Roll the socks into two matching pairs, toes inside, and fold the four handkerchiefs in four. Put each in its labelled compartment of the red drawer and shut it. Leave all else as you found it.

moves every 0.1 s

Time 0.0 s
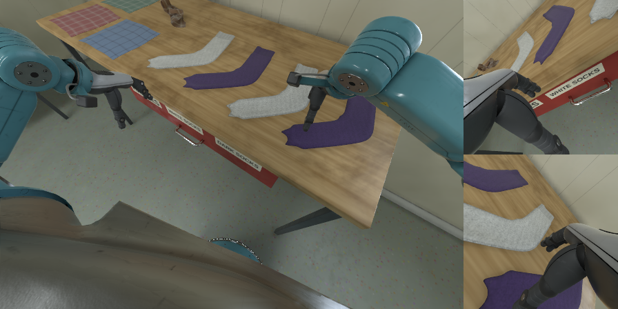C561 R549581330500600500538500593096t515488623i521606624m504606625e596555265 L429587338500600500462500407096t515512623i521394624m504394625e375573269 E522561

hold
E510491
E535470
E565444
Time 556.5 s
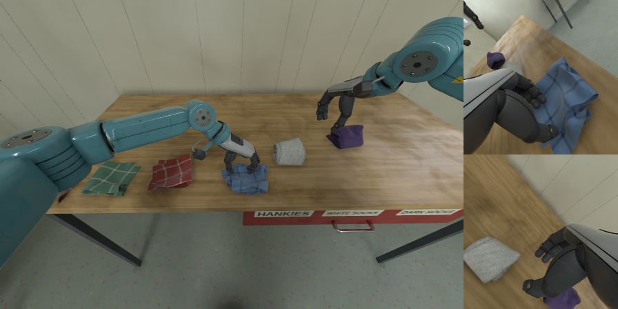C545 R565566350500600500483500599044t515517624i521576625m504577625e617534272 L504602337501600500400501495042t515482624i521425625m504425626e419551301 E500545

hold
L499501500t500498500i500502500m500501500
Lt501494499i500503499m500502499
L498501500t501487498i500507499m500505499
L498501500t502479495i499513498m500508498
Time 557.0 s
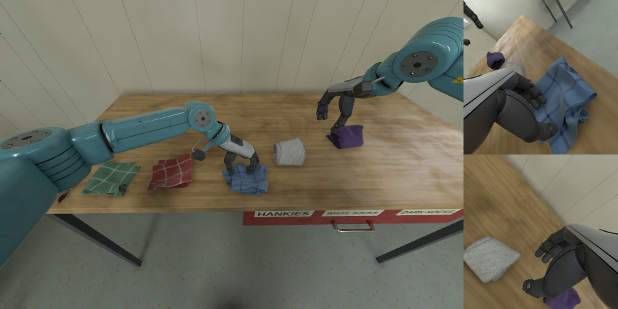C545 R565566350500600500483500599044t515517624i521576625m504577625e617534272 L504603337501600500400501494034t515476624i521428625m504427625e419551300 E500545

L498501500t502473491i499517496m500511497
L498500500t502479493i499515496m500510498
L498500500t500492498i500507498
L498500500t500502502i500502500m500502501
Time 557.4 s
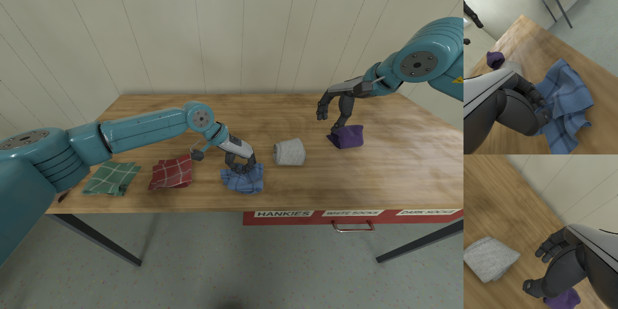C545 R565566350500600500483500599044t515517624i521576625m504577625e617534272 L503603337501600500400501494001t517455618i520441622m504438623e418552300 E500545

L498500500t499504503i500501501
L498500500t499506503i500499501m500499501
L498500500t499510503i500496501m500498501
L498500500t499511503i501494502m500497502
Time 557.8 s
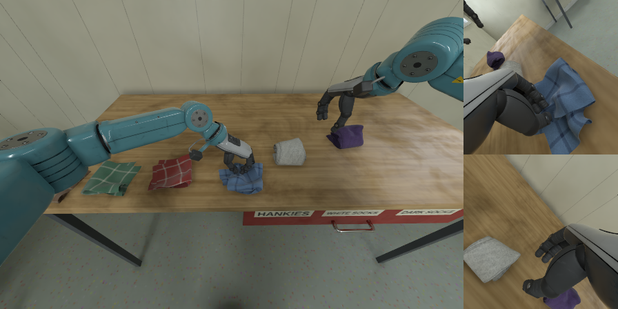C545 R565566350500600500483500599044t515517624i521576625m504577625e617534272 L502603337501600500400501494008t516462622i521440624m504437624e418552300 E500545

L498500500t499508502i501497501m500500501
L498501500t500502501i500497501m500499501
L498501500t501493499i500503500m500501500
L497501500t502483495i499509497m500504498
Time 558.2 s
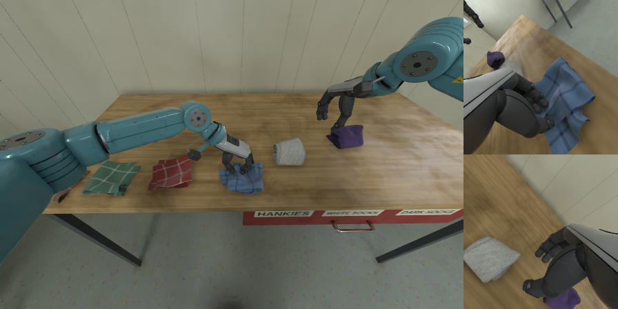C545 R565566350500600500483500599044t515517624i521576625m504577625e617534272 L501603337501600500400501495016t515467624i521436625m504436625e417552300 E500545

L497501500t503474490i499516494m500508497
L498501500t503471486i499519492m500511496
L498500500
L498500500t503475486i500518492m501509496
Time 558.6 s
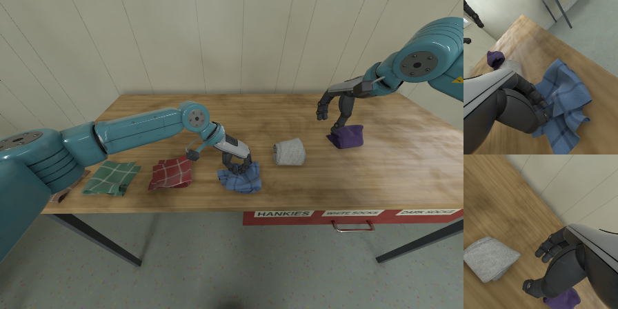C545 R565566350500600500483500599044t515517624i521576625m504577625e617534272 L500603337501600500400501494000t517456621i520442623m504441624e416552300 E500545

L498501500t503475486i500519492m501509496
L498501500t503474486m501510496
L498501499
L498501499i494519492m500511496
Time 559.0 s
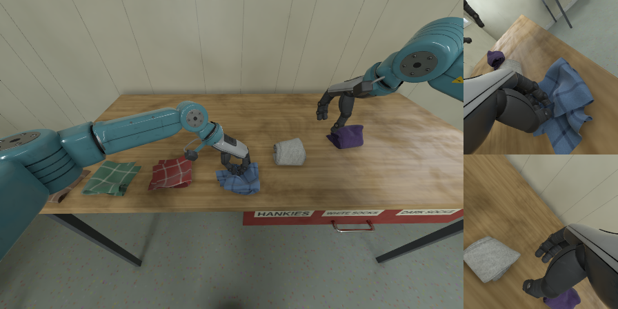C545 R565566350500600500483500599044t515517624i521576625m504577625e617534272 L500603337501600500400501494000t519456621i526442624m505441624e415552299 E500545

L498501500t501473485
Li495521491m500511495
Li500522490
Lt504472485m500511495
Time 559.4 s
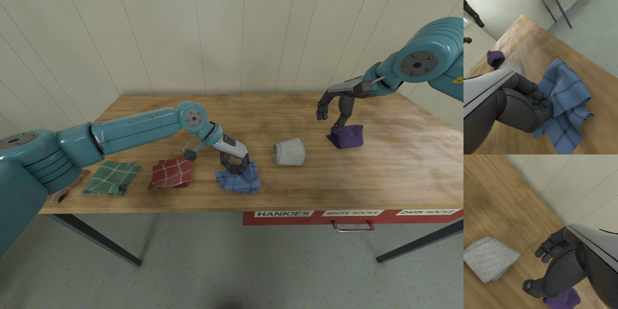C545 R565566350500600500483500599044t515517624i521576625m504577625e617534272 L499603337501600500400501494000t518456621i525443624m505442624e415552299 E500545

hold
hold
Li498522490
hold
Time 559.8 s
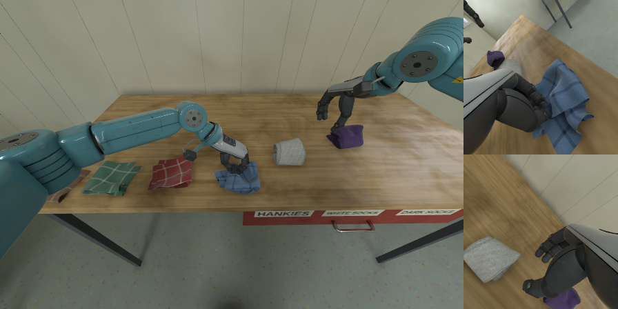C545 R565566350500600500483500599044t515517624i521576625m504577625e617534272 L499603337501600500400501494000t515455622i519441625m504443624e415552299 E500545

Lt504472484
Li501523489
hold
L500495501e500494501
